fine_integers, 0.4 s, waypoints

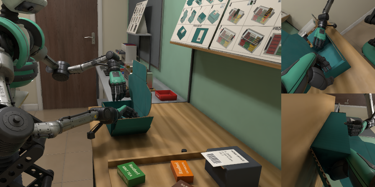R 530 -106 33, 84 4 -54, 1 100 9, 0, tips 13 41 122, 21 53 126, 4 54 125, -12 55 122, -27 53 108. L 474 131 90, 1 -1 -100, -6 100 -1, 21, tips 15 -29 124, 21 -65 125, 4 -64 125, -13 -66 121, -27 -67 109. Base. Camera 313 -1041 459, 24 93 -28, 97 -24 3
52965,-10627,3297,706,21467,939,0,1279,4119,12242,2130,5287,12550,448,5360,12547,-1200,5504,12176,-2746,5258,10819,47404,13085,9000,-889,31270,-218,2055,1497,-2890,12412,2113,-6470,12494,421,-6420,12451,-1265,-6575,12125,-2714,-6736,10910,0,0,0

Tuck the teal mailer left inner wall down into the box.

53008,-10708,2810,676,21241,1011,0,1715,6589,11051,1930,3387,11550,405,4551,12096,-1219,5282,12096,-2583,5320,10829,47411,13102,7548,-900,31284,-182,2153,1515,-2870,12422,2113,-6450,12563,419,-6501,12494,-1266,-6659,12128,-2733,-6765,10938,-1,22,0
